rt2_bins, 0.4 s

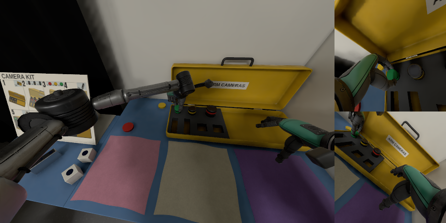R 438 -287 868, 21 5 -98, 96 15 21, 96, tips 15 -12 123, 21 106 124, 4 106 125, -13 107 122, -28 104 102. L 635 27 823, 0 0 -100, -94 -34 0, 30, tips 15 -24 124, 23 -68 126, 6 -69 125, -10 -43 56, -22 -42 51. Base. Head 8 30. Camera 191 13 1207, 72 12 -69, 14 -99 -3

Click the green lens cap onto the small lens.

0 128 128 128 128 128 128 0 128 128 128 128 128 128 128 128 128 128 128 128 128 128 128 128 128 131 126 133 128 217 128 122 124 128 131 126 128 130 128 128 128 128 128 128 128 128 128 128 128 128
